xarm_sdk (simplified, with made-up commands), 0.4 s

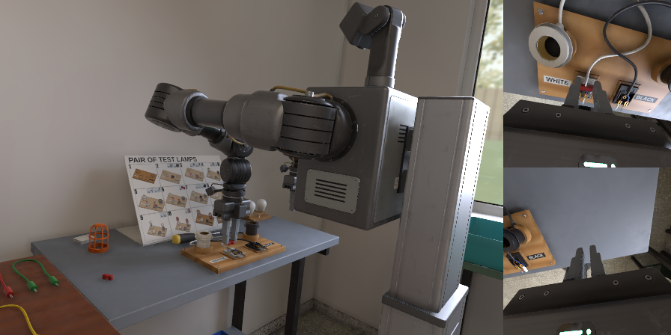R 413 -247 116, 0 0 -100, -1 -100 0, 12. L 413 79 58, 0 1 -100, -1 -100 -1, 23. Base. Camera -284 787 403, 66 -74 -12, -73 -67 9
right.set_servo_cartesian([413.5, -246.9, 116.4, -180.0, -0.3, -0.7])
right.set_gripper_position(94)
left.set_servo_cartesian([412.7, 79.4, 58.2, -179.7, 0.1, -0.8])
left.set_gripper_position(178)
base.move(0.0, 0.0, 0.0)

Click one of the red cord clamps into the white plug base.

right.set_servo_cartesian([413.4, -246.9, 116.4, -180.0, -0.3, -0.7])
left.set_servo_cartesian([412.3, 80.0, 55.7, -179.7, 0.0, -0.9])
left.set_gripper_position(1)
base.move(0.2, 0.0, 0.0)
